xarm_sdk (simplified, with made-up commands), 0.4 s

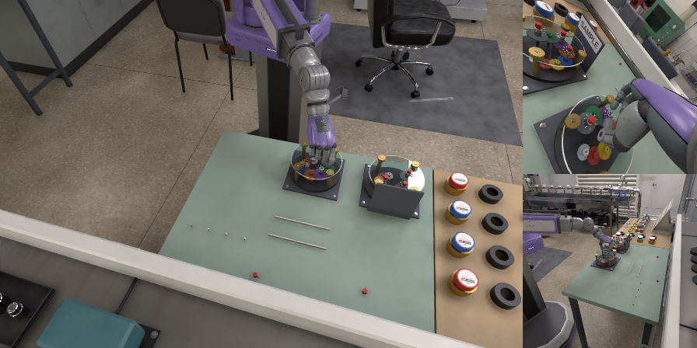R 457 485 97, 0 0 -100, 73 68 0, 5, tips 17 31 104, 18 65 105, 6 36 86, -9 32 78, -18 32 68. Base. Camera 1114 718 852, -52 -37 -77, -54 84 -4
arm.set_servo_cartesian([456.7, 484.7, 97.3, -180.0, 0.0, 133.0])
arm.set_gripper_position(44)
arm.move_thumb(17.5, 30.7, 104.2)
arm.move_index(17.9, 65.1, 104.9)
arm.move_middle(6.2, 36.0, 86.4)
arm.move_ring(-8.6, 31.6, 77.8)
arm.move_little(-17.5, 32.2, 68.5)
base.move(0.0, 0.0, 0.0)

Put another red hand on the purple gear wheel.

arm.set_servo_cartesian([572.2, 474.6, 97.8, -179.7, 0.0, 143.4])
arm.set_gripper_position(42)
arm.move_thumb(17.3, 30.5, 104.1)
arm.move_index(18.1, 64.2, 105.1)
arm.move_middle(6.2, 36.1, 86.6)
arm.move_ring(-8.6, 31.6, 77.6)
arm.move_little(-17.6, 32.4, 70.9)
base.move(-0.1, -0.1, 0.0)
